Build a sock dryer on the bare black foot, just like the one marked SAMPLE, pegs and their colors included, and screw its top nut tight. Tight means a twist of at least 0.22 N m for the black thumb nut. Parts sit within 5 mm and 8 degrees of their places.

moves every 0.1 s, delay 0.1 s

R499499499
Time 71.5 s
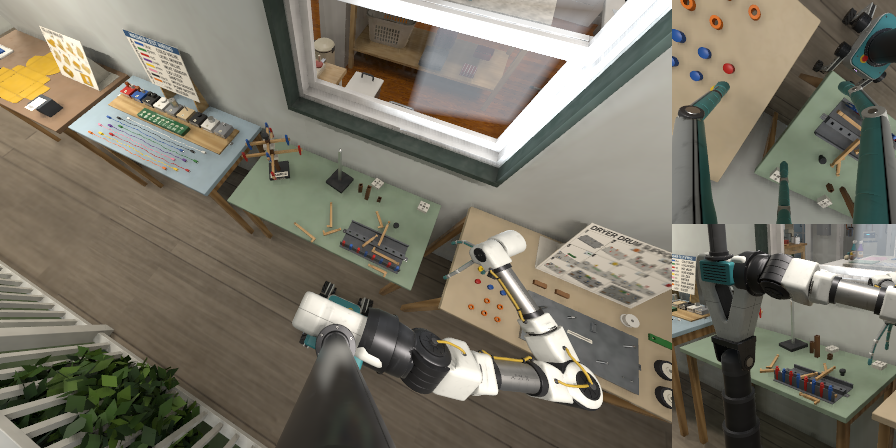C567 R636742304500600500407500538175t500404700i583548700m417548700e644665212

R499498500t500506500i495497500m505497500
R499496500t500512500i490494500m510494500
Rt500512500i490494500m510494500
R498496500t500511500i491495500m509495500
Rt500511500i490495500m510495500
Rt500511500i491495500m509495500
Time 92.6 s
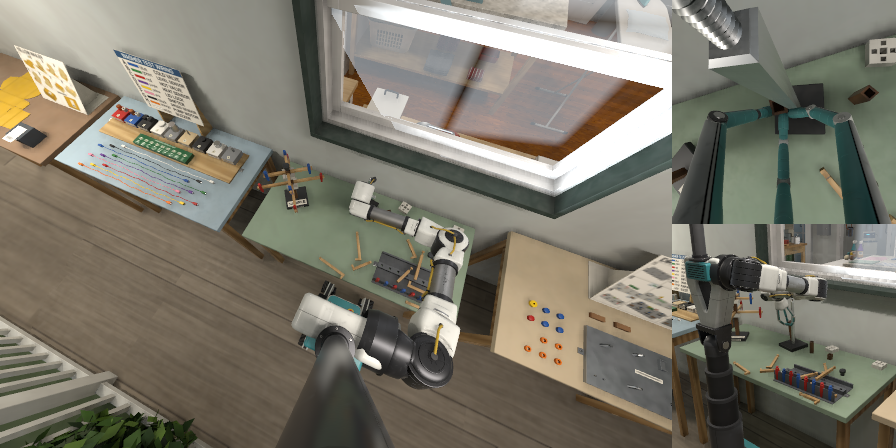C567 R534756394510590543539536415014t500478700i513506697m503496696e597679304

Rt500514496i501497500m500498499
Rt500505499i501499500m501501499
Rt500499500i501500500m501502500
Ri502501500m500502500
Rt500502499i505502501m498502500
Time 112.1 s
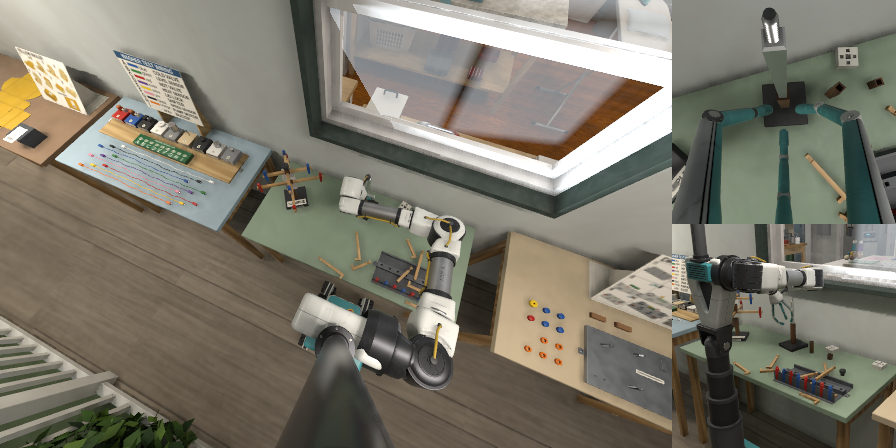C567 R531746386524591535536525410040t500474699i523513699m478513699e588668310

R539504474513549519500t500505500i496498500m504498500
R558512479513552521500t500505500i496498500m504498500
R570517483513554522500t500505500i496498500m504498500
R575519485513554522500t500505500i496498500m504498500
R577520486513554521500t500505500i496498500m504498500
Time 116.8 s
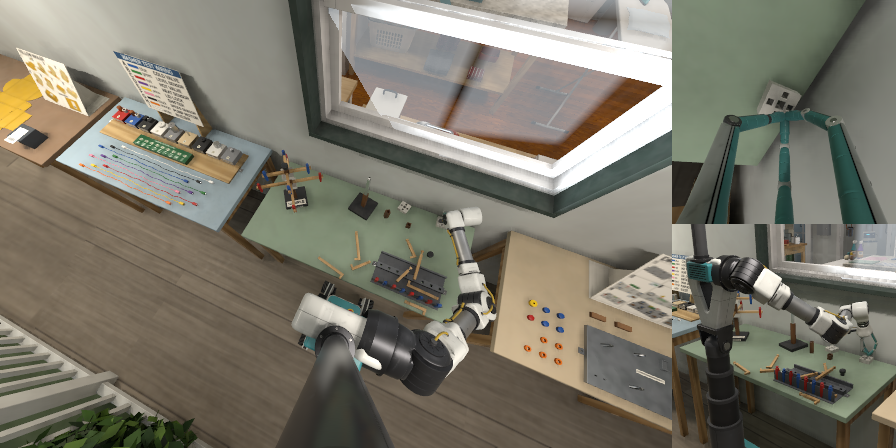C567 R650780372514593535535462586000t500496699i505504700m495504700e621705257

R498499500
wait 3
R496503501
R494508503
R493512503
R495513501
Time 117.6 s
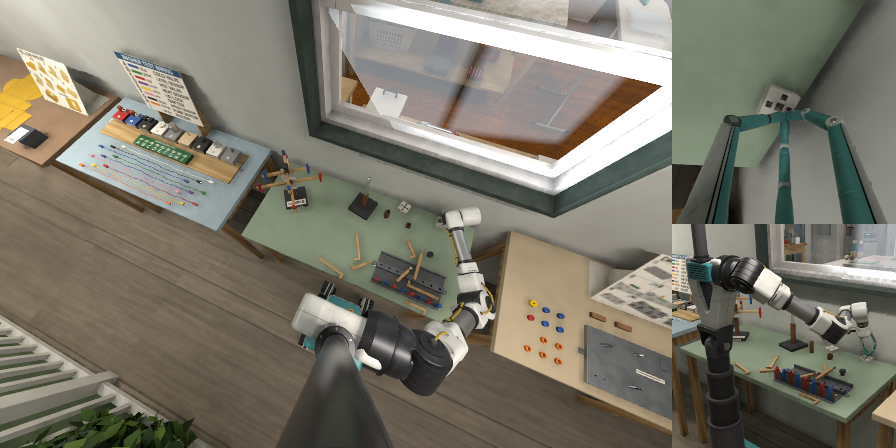C567 R649781373514593535535462586000t500496699i505504700m495504700e620706258

R495510494
R493506488t500504498
R491502481
R489501477m504497498
R488501474t500507498i490493496m509494496
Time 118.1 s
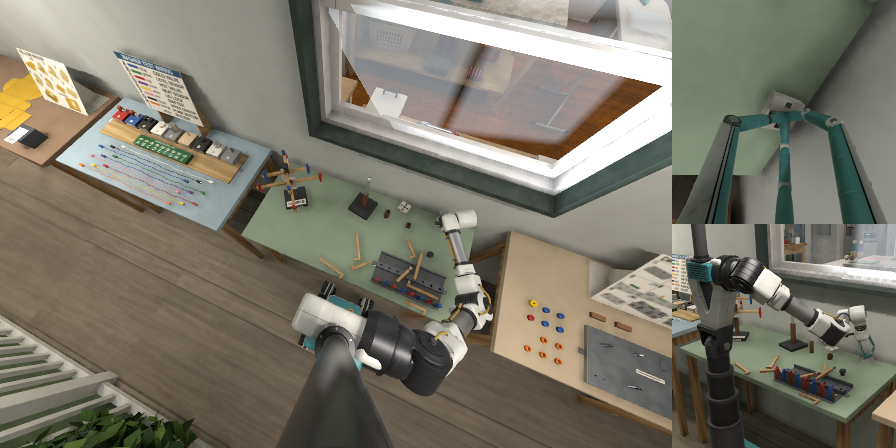C567 R647785371514593535535462586000t500497699i505505699m495505700e620708256

R488501473t500511496i486491494m514491494
R488501473
R488501473e508499474
R488500473m514490493
R487500473t500510496i486490493
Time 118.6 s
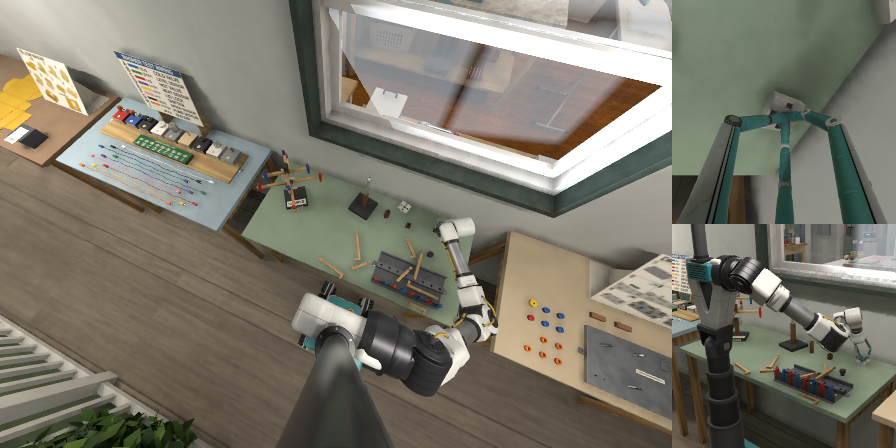C567 R643785362515592535535462586000t500498698i505505699m496505699e623709245

R487500473t500511496
R487500473
R488500474
R489497475
R491488482
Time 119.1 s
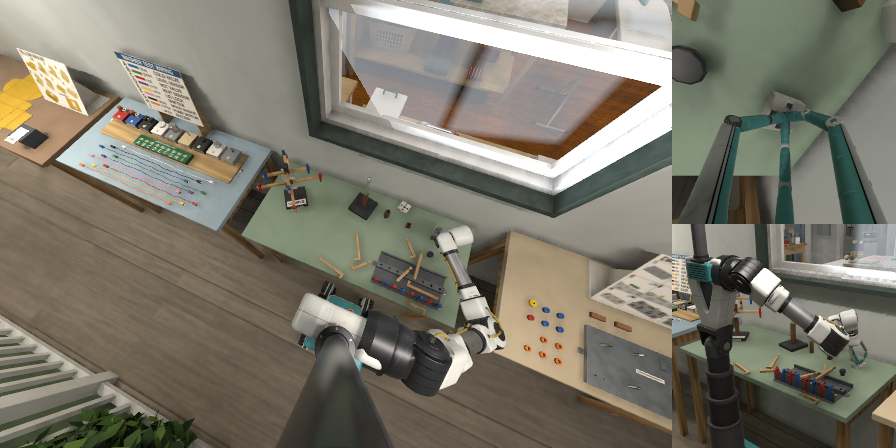C567 R639785352515592535535462586000t500498698i505505699m496505699e625708235

R494478489
R497474496t500510496i487491494m513491494
R498477498t500511496i486490494m514490494
R499484499
R499490499
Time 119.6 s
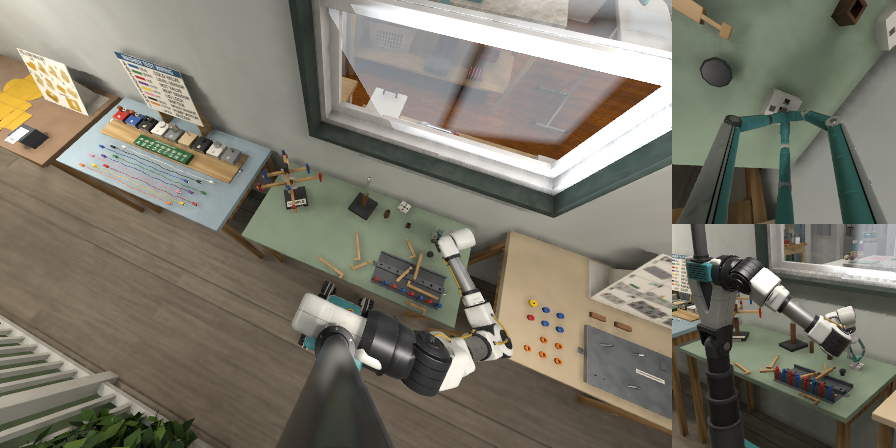C567 R637779347514593535535462586000t500498699i505505699m495505699e627706231

R499494500
hold
Rt500505499i495495498m505495498
Rt500504499i495496498m505496498
hold
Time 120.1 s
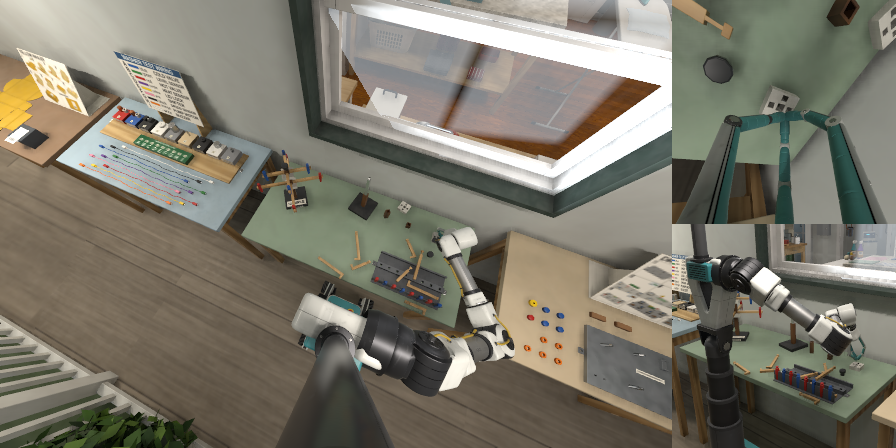C567 R637777347514593535535462586000t500496700i505504700m495504700e628705231

hold
R499499500499496499500t500500499i499499499m501498499
R499499500497491497500t500481501i515508501m485508501
R499500500495484495500t500461501i532518501m468518501
R499500501494478493500t500460500i536520500m464521500
R500500501493474492500t500473499
R500500501492472492500t500490499m490505499
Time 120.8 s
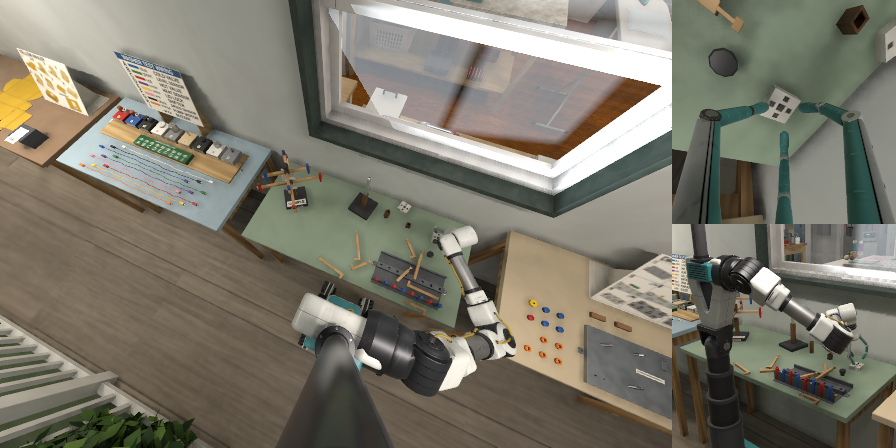C567 R637777348514593533522465591067t500460701i534520701m466520701e629703232

R500500501492471492500m498501499
R500500501492470492500
R499501500493470493500
R500500501493470493500
R500500501493470494500
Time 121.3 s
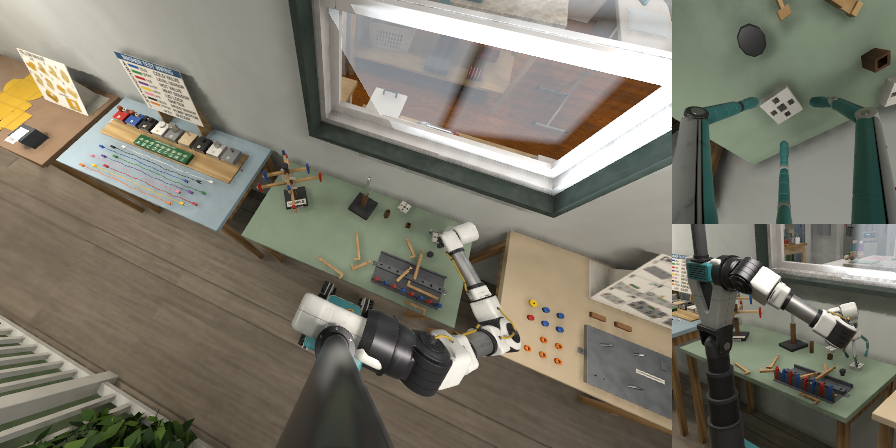C567 R637778348512595528481474595088t500450700i544525700m457525699e631700236

R500500501493470494500
R500500501493470494500
R499501501493470494500
R499500501494470494500
R499500501494470495500
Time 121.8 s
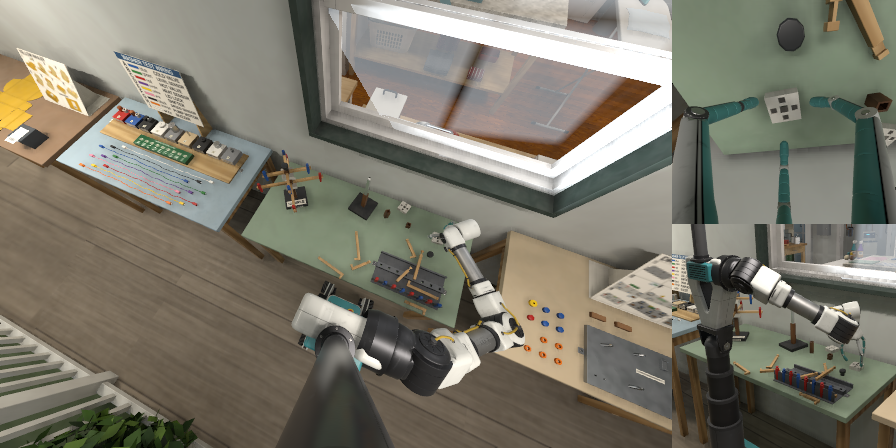C567 R638778348509597524444485581088t500450700i544525700m457525699e632697240

R500500501494470495500
R500500501494470495500
R500500501494470495500e503490512
R500501501494470496500
R499500501494469496500
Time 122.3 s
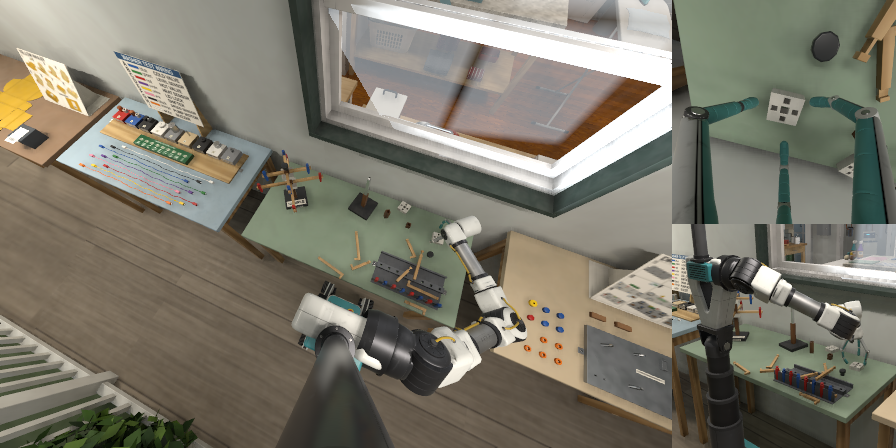C567 R638779348507598519415496553088t500450700i544525700m457525699e633694243

R499500501494469497500
R499500501494469497500
R500500501495469497500
R500501501495469497500
R500500501495470498500
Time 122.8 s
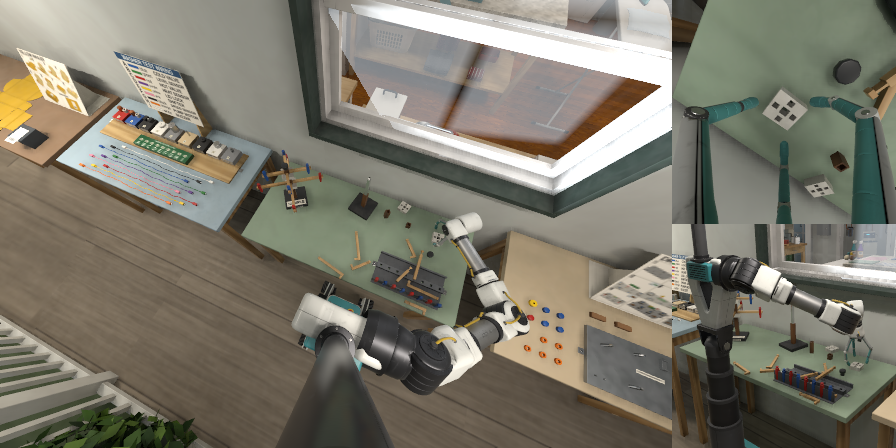C567 R638780348505599514401503514088t500450700i544525700m457525699e633691248

R499500501496475498500
R499500500497481499500
R499499500498487499500
hold
hold
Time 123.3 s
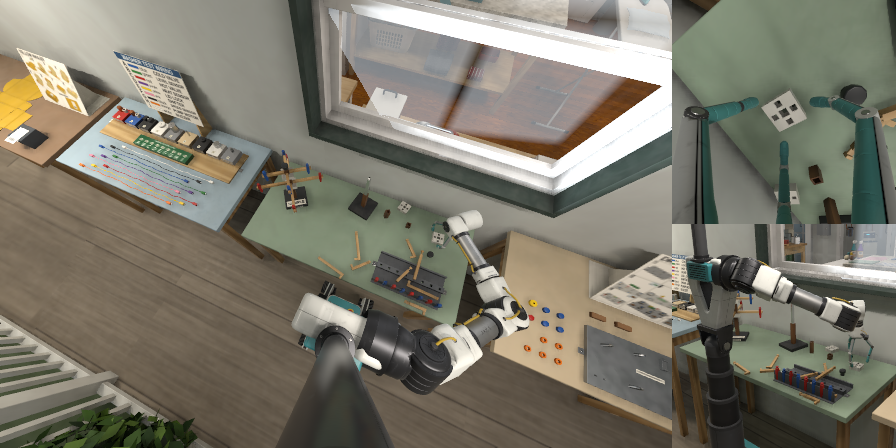C567 R638781349503599510402505482088t500450700i544525700m457525699e633690251

hold
hold
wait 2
R498502500
R498506500500499500500
R498512499
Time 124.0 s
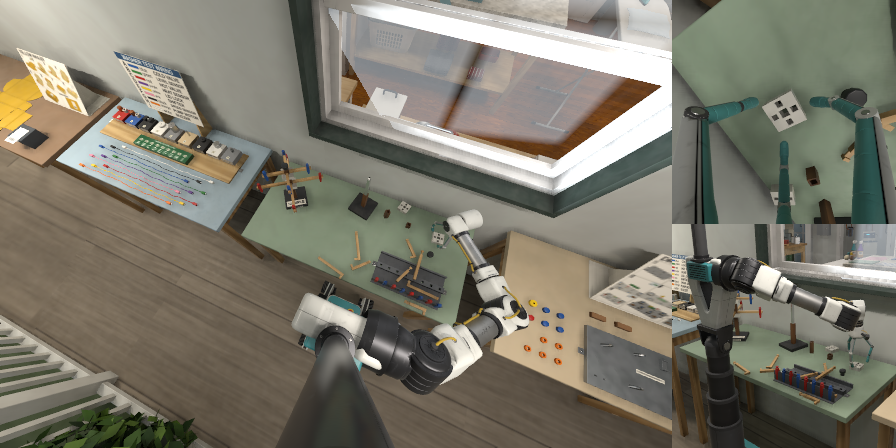C567 R638781349503599510402505479088t500450700i544525700m457525699e633689251

R498516499
R498516499
R498513499501499499500
hold
R498503499
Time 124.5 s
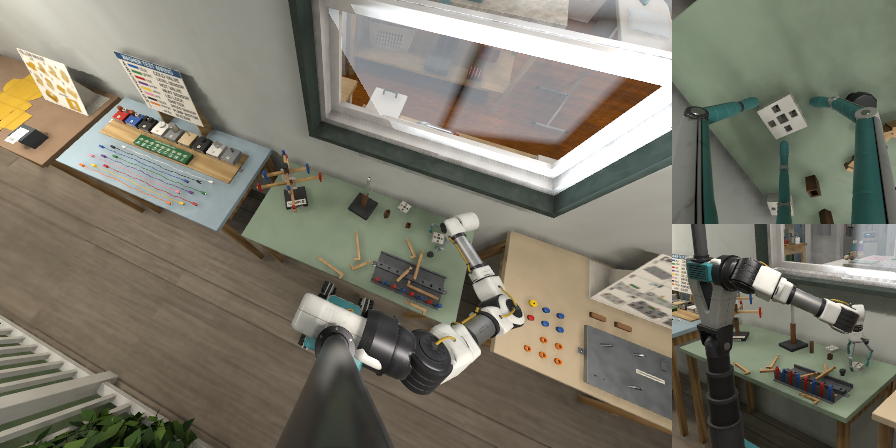C567 R638787348503599510403505478088t500450700i544525700m457525699e631692252

hold
Rt500503500i498499500m502498500
Rt500508500i493496500m507496500
R499499500t500512500i490494500m510494500
Rt500512500i490494500m510494500
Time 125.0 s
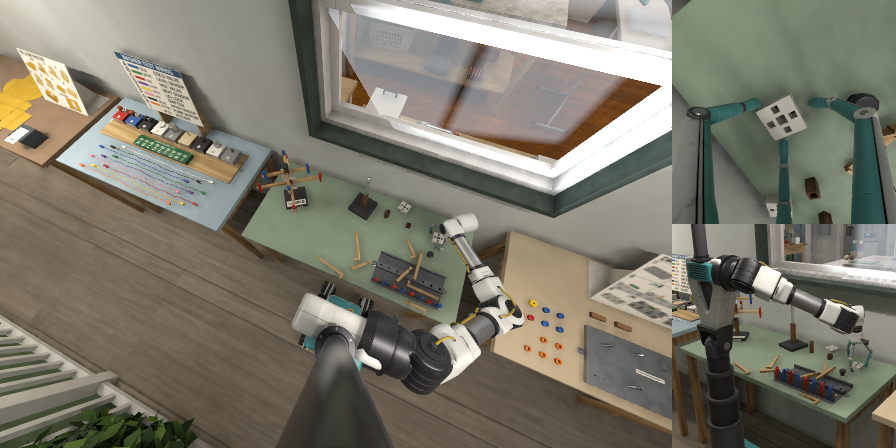C567 R637788348503599510403506477078t500455700i540523700m461523699e631692252

Rt500512500i489494500m510494500
Rt500502499i498499499m502498499
Rt500504498i495497498m507494498
Rt500508498i492495498m513490497
Rt500511498i490494498m513489497
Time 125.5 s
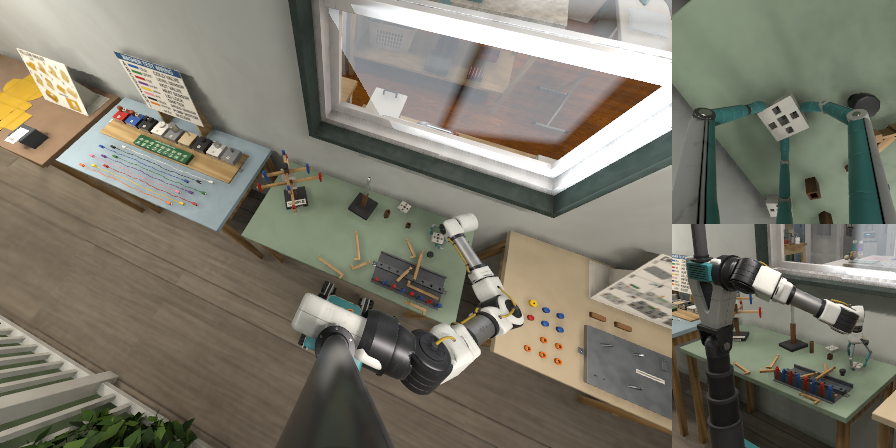C567 R638788349503599511403506477061t500462699i529517698m467521699e631692252

Ri492496498
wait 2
R499492499m512489497
R498485499
R495473500500501500500
R489462502
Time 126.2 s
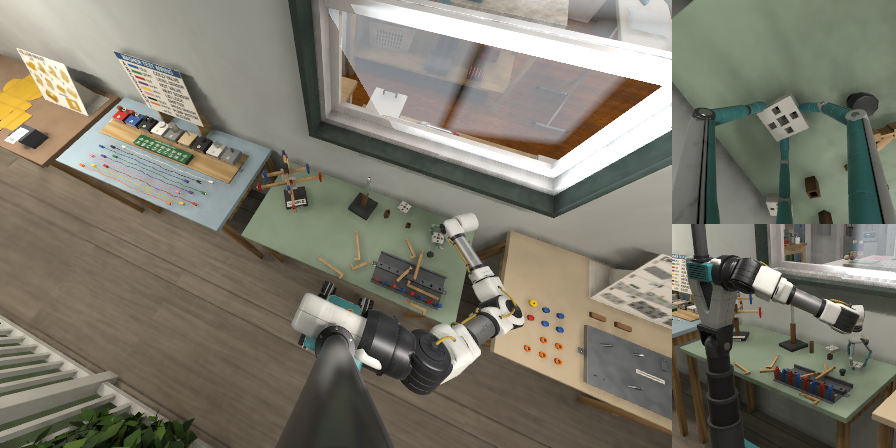C567 R637787348503599510403506477059t500463699i528516698m468520699e631692251

R476451505500502500500m511488497
R463443508500503500500
R453439509499504500500
R448436511499504500500e502484515
R446437511499504500500
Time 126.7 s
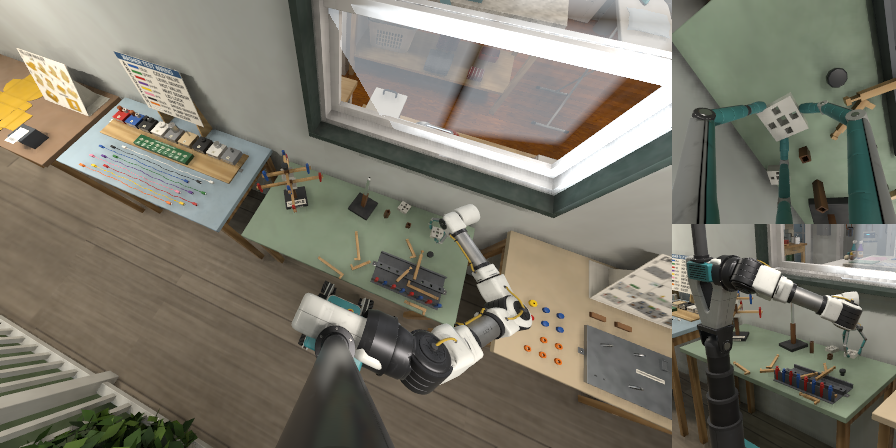C567 R630771350504599511402506480059t500463699i527516698m467520699e634687252

R445436511500505500500
R445437511500505501500
R445436510499505500500
R445436511499504501500
R445436511499504500500m511487497
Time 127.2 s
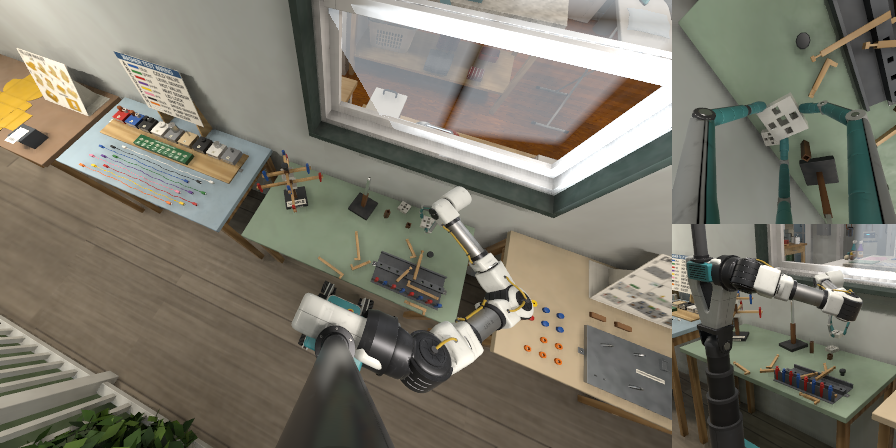C567 R608745355504599510401506487059t500463699i527516698m467520699e633682260

R445436511500504500500e491471537
R445437512500504500500e492458538
R445442514500505500500e489450541
R444448518499505500500e485448541
R442458525499505500500e476456545
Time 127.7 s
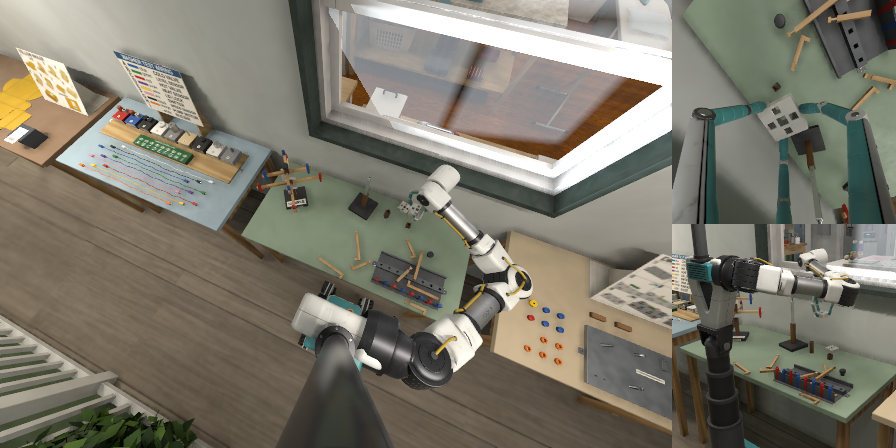C567 R587721359505599510400506492059t500463699i527516698m466519699e629670275

R440467532500504500500i495496499m512488497e469460547
R438479539500504501500e461467549
R437487545500504501500e454475549
R436494549500505501500
R436497552501505500500
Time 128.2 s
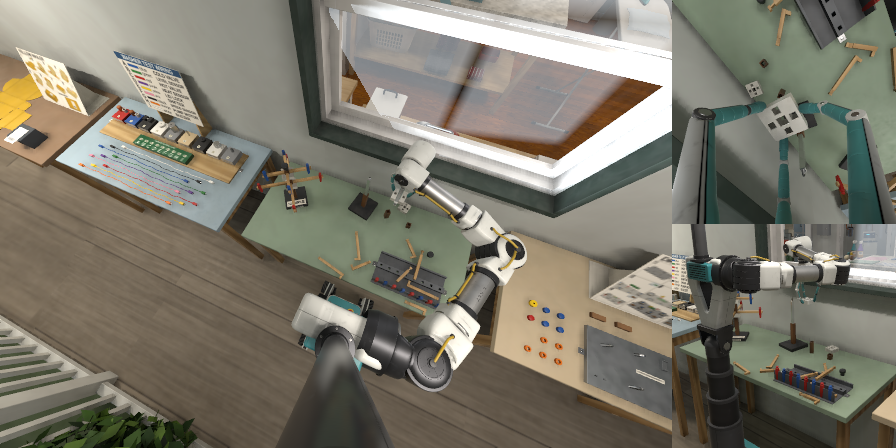C567 R564709371505599509400505498059t500463699i527516698m467519699e616655294

R435498552501505500500
R436498552501504500500
R441498547501504500500
R449499540
R462499530501503500500
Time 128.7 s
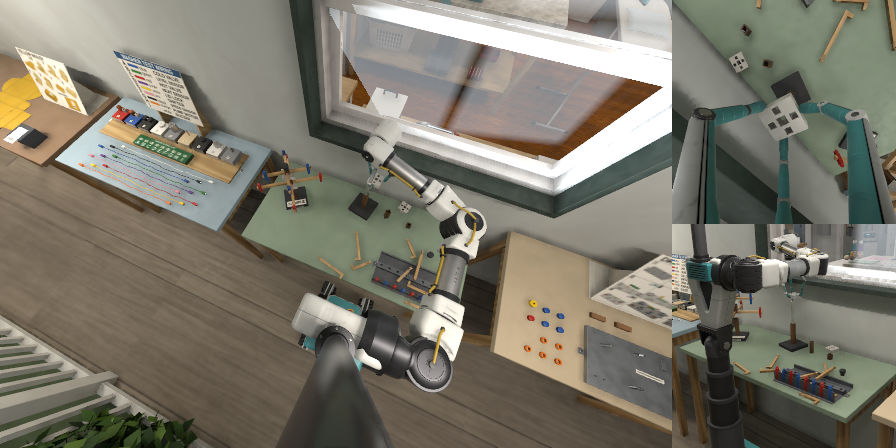C567 R541709391505600508400505505059t500463699i527516698m467519699e590651312

R474499520
R485498511i496496499
R492499505
hold
R497499500501500499500
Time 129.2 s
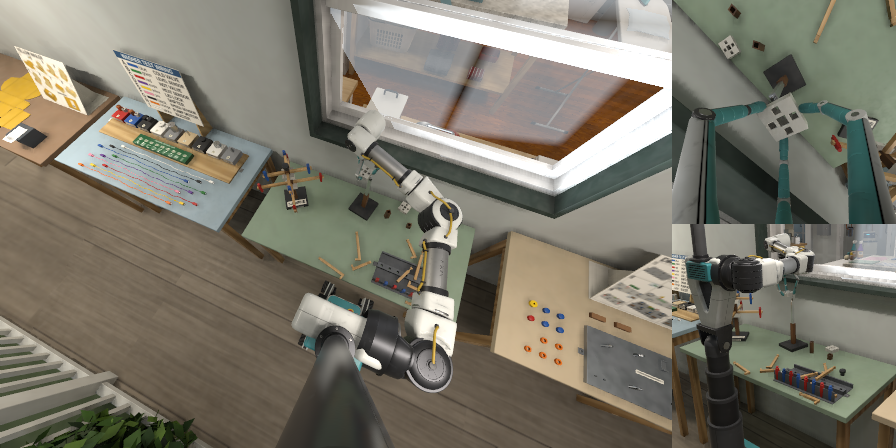C567 R531709399505600508400505507059t500462699i527516698m467519699e577650316

hold
hold
hold
hold
hold
Ri497497499
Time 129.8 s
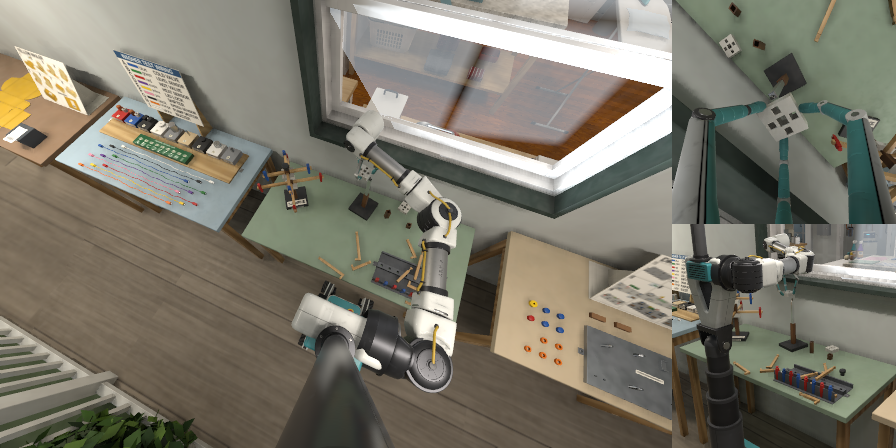C567 R530709399506599509400506507060t500463699i528516698m467519699e576650316

R499499499
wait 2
R503500497
R508500495500500501500e511499497
R516500492
R521501490
R519507491
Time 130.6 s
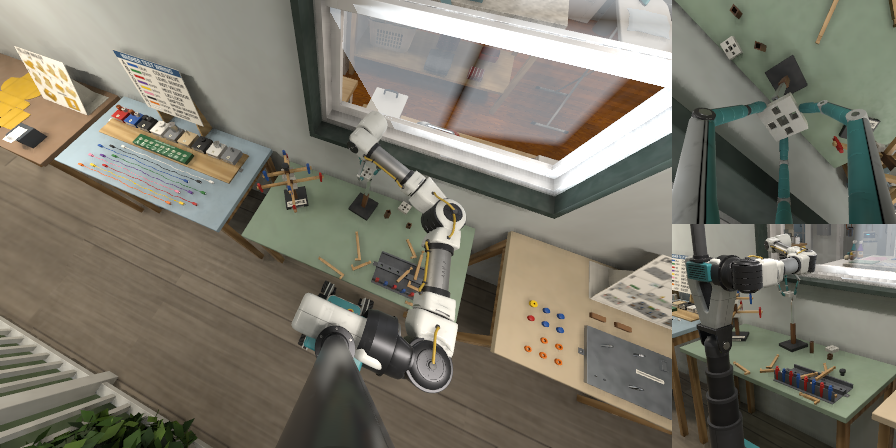C567 R534709398505599509400505507060t500463699i528516698m467519699e579650316

R513513493
R506517496
R502518498500500500500
R499516499
R498513499
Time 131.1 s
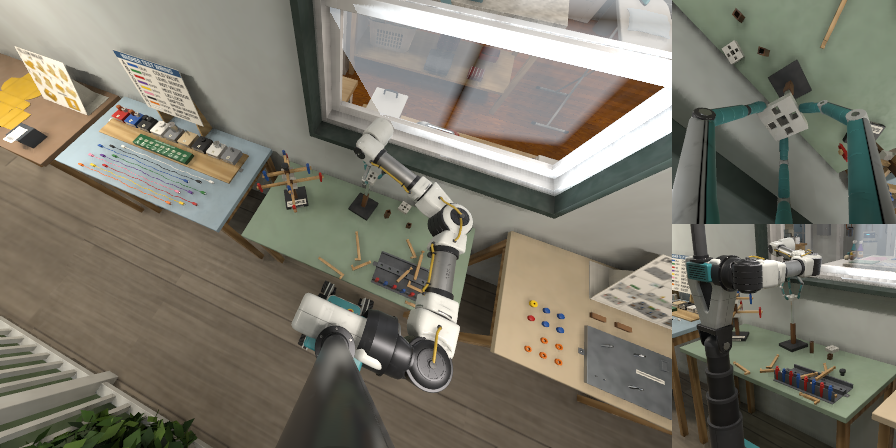C567 R538714396505599509400504507060t500463699i528516698m467519699e585653313

R498509499
R498506499
R499503499
hold
hold
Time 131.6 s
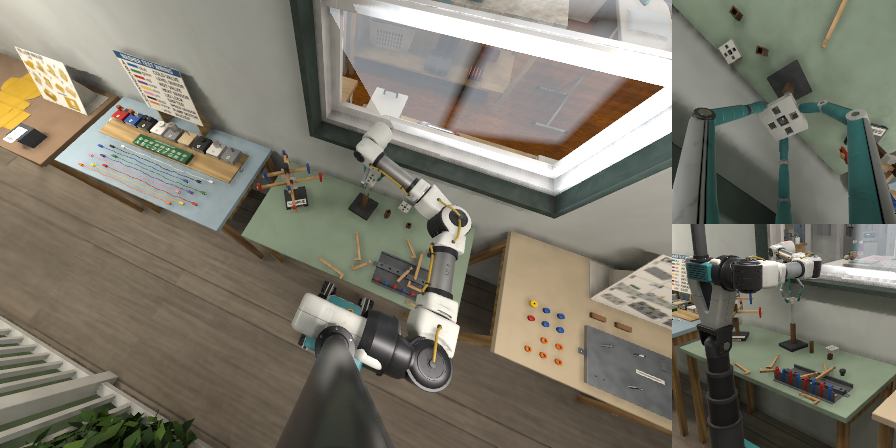C567 R538718396505599509400504507060t500463699i528516698m467519699e585655313

hold
R499503499
R498509499
R498522499
R499534499
R499544499
R499548500e498523497
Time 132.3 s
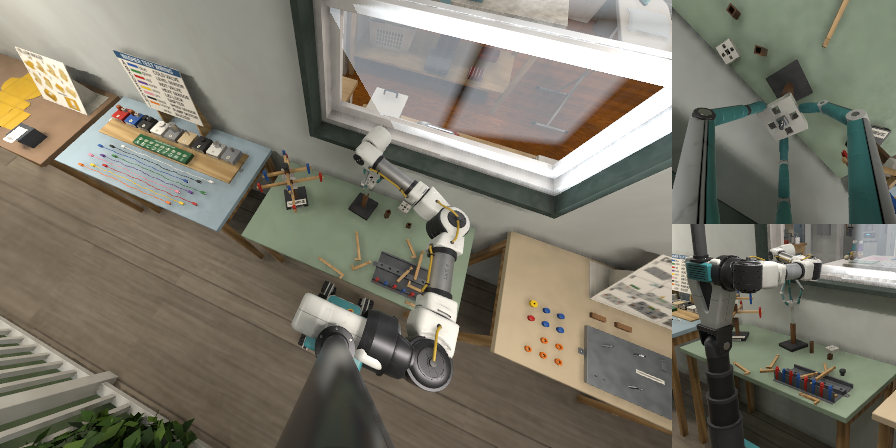C567 R538723396505599509400504507060t500463699i528516698m467519699e585658313

R499549500
R499548499
R499544499
R499539499
R499529499
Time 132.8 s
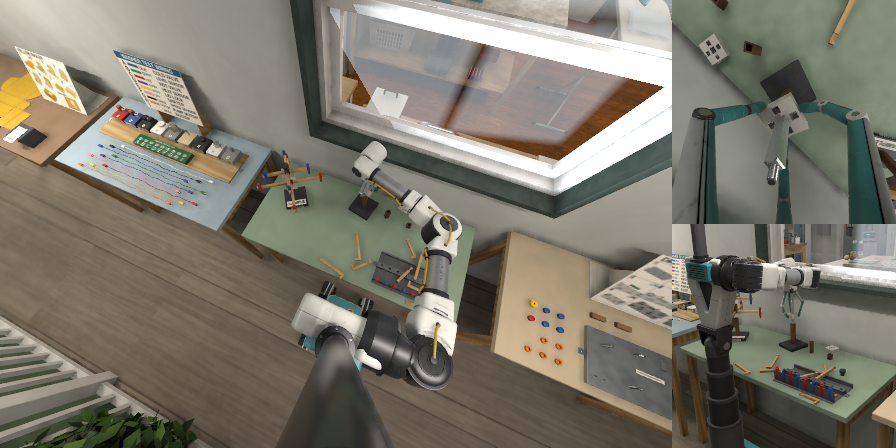C567 R538742396505600509400504507060t500463699i528516698m467519699e584668312

R499519499
hold
Ri496498500m511487497
hold
hold
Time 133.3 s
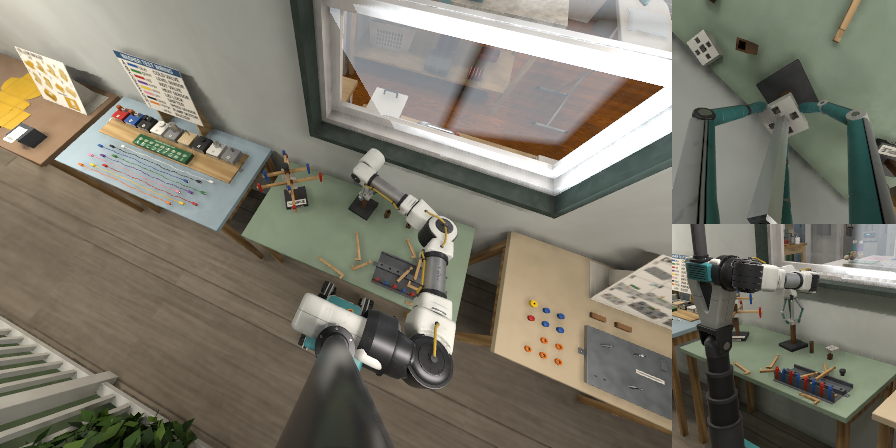C567 R538750396505599509400504507060t500463699i528516698m467519699e583672312

Rt500505500i498499500m506494499
Rt500499500i500500499m501500500
Ri501500500m499500500
Rt500499500i502501500m499500500
Rt500498500i502501500m498500500
Rt500497500i503501500m497501500
Rt500493500i508505500m494503500
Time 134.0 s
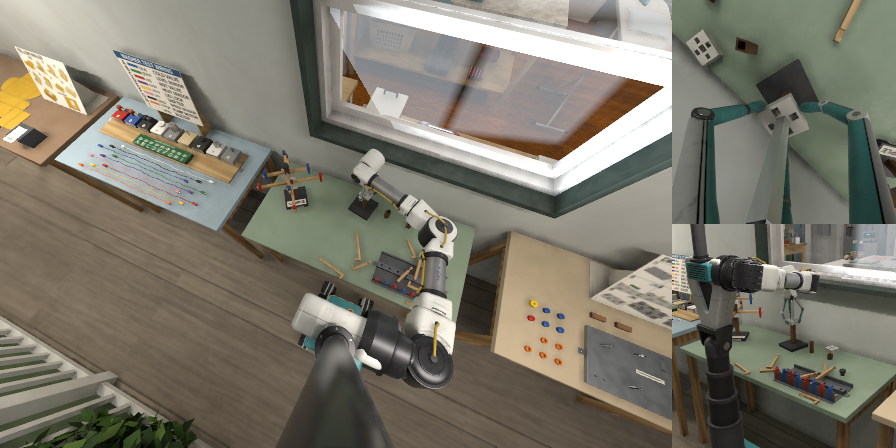C567 R538750396505599509400504507064t500460699i530517698m465521699e583672311

Rt500496500i508505501
Rm498501500
Ri503501501
hold
Ri501500500
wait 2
R499494498
R499487496
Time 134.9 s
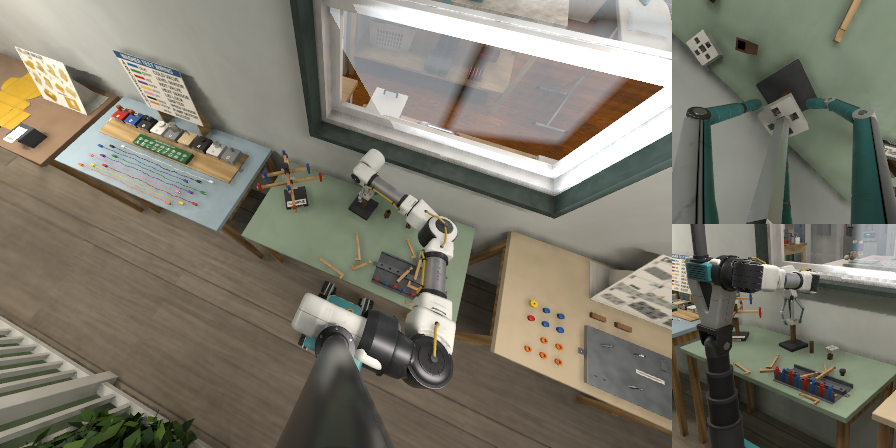C567 R538750396505599509400504507078t500455699i539522699m460523699e583672311

R500475492
R500463489
R501450485e518476497
R501442482e519472497
R502437481e520470495
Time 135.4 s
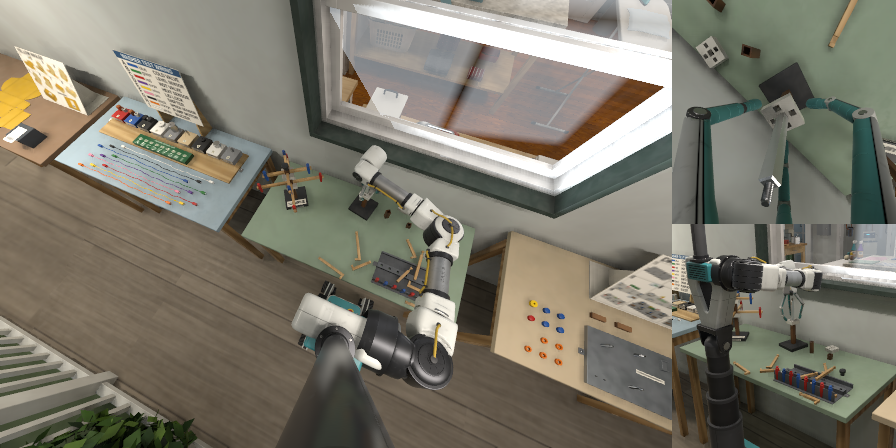C567 R539741393505599509400504507078t500455699i539522699m460523699e587668311

R502436480e517470496
R501436480e515470496
R500442480501501499500t500503500i497499500m502499500e514471496
R493471481507504495500t500508500i493496500m507496500e512486495
R485505482515508491500t500511500i490494500m510494500e507506496
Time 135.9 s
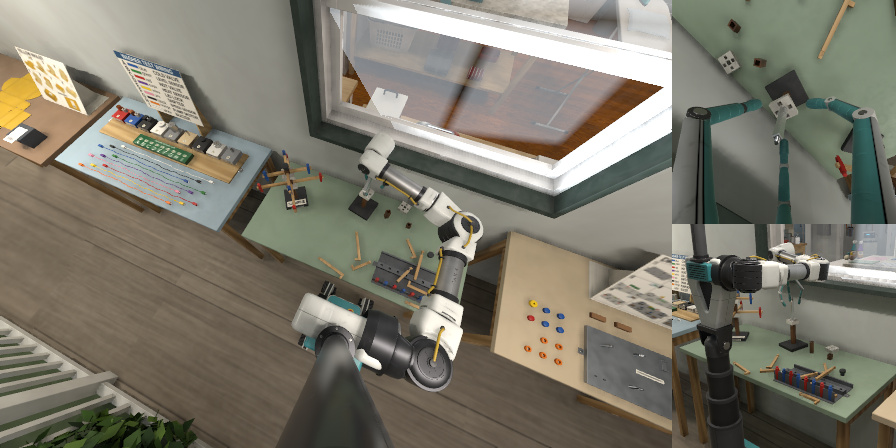C567 R540717386505599510400504507077t500456699i539522699m461523699e594656309

R476539483522512487500t500501500i498499500m502499500
R470559484527514486500t500506499i492496499m507496499
R466570484531515486500t500503500i497499500m503498500
R466574485533514487500t500503500i496498500m504498500
R469576487535513488500t500507499i492495498m509495498
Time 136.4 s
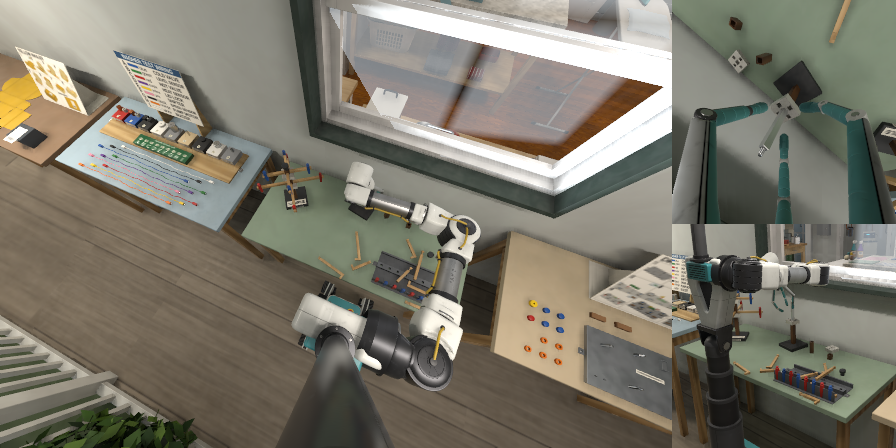C567 R534728382523591534404515525054t500467699i528516699m471517699e594664308

R474575492536512489500t500501500i498498500m502499500e458558500
R484574501537511489500t500499501i503501501m498501501
R495572510537510490500
R504566517535508491500
R510558520532506493500
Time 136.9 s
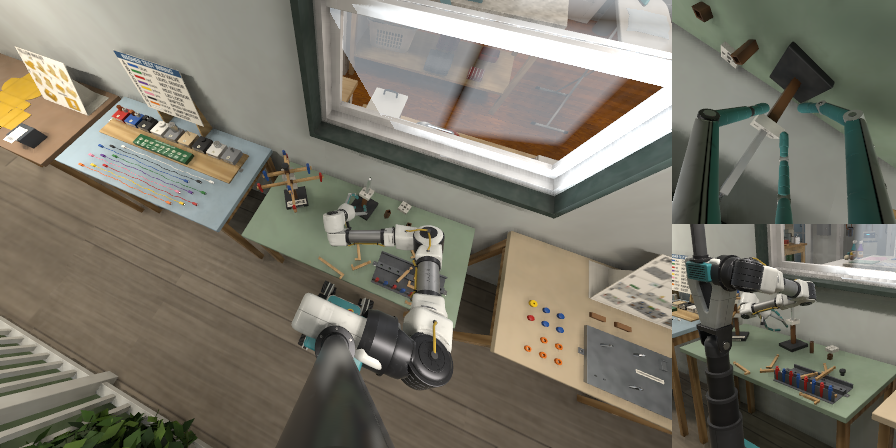C567 R528756383544562564413512548052t500467700i528516700m472516699e578687308

R510543518525504495500
R508529513517502496500
R505516508510501498500e488520490
R503508504505500499500e495515491
hold
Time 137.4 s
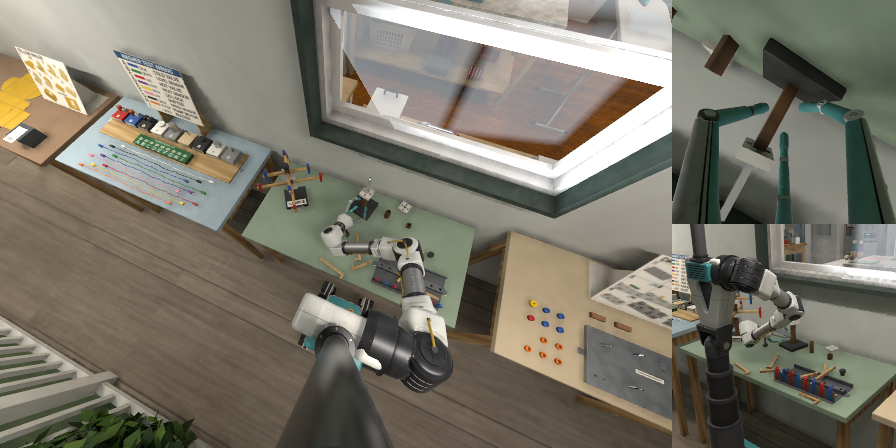C567 R532771390553536577417501556053t500467700i529516700m472517700e567702303

R501501501
hold
hold
hold
hold
R501501504500500499500
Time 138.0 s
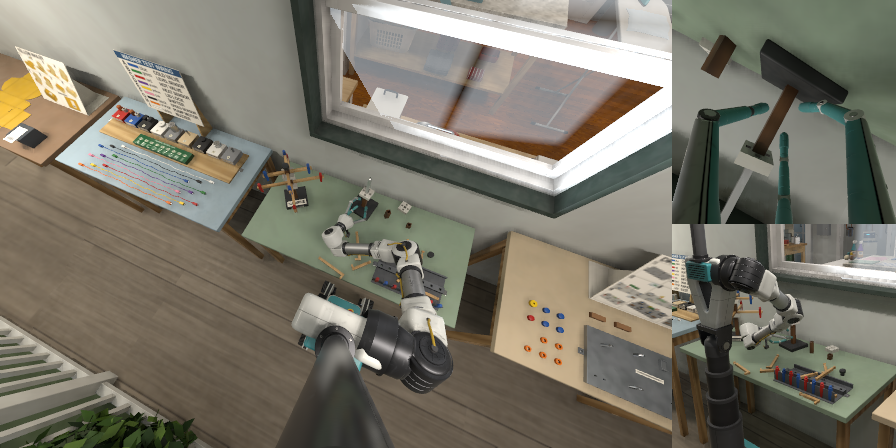C567 R532773391553535578417500556053t500467700i529516700m472517700e567705301

R505503509
R508505514501500499500
R510506516
R508505514
R506504511
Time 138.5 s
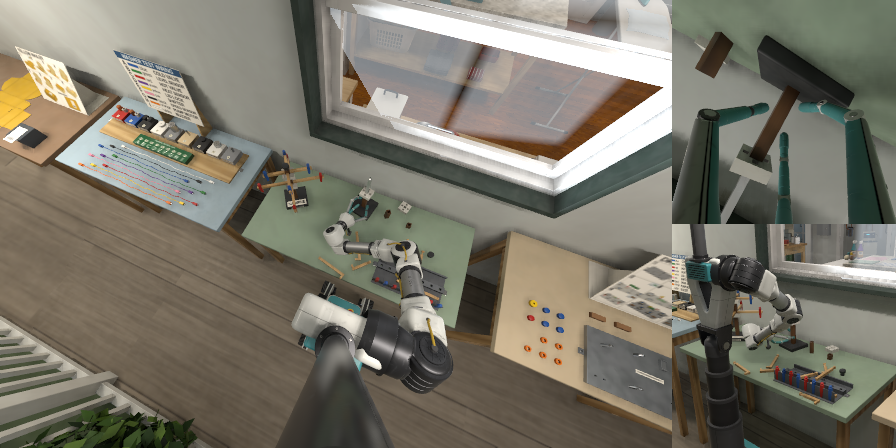C567 R535774394553534578417500556053t500467700i529516700m472517700e566705301

R504502507
hold
hold
Rt500503500i497499500m502498500
Rt500506500i495498500m504497500
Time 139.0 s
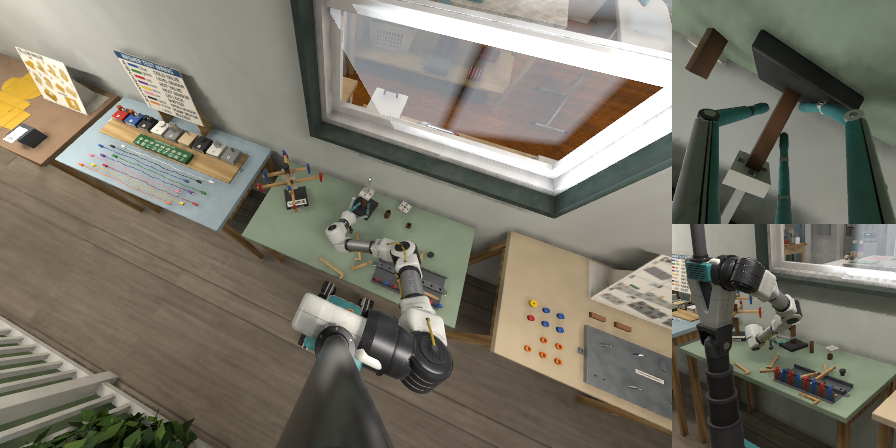C567 R537775397553533578417500556053t500467700i529516700m472517700e565705301

Ri495498500m504497500
Rt500506500i495497500m505498500
Rt500505500i496497500m505498500
Rt500506500i496497500m504498500
Rt500501500i495497500m504497500
